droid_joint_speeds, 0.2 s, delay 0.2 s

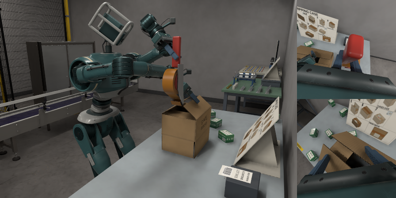R joints 102 13 -102 96 -109 45 46, 506 120 262, 44 53 -72, 77 -64 0, 110. L joints 114 -9 -70 68 -119 100 74, 517 -117 504, 71 -3 -70, 2 -100 6, 22. Torso joints 385. Base. Camera 922 -1016 577, -50 82 -26, 85 52 0

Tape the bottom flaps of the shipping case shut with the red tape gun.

[-0.25, -0.13, -0.01, 0.15, -0.95, 0.52, 1.05, 0.46, -0.27, 0.14, -0.18, 0.40, -0.13, -0.08, 0.27, 1.00, 0.000, 0.000, 0.000, 0.00]
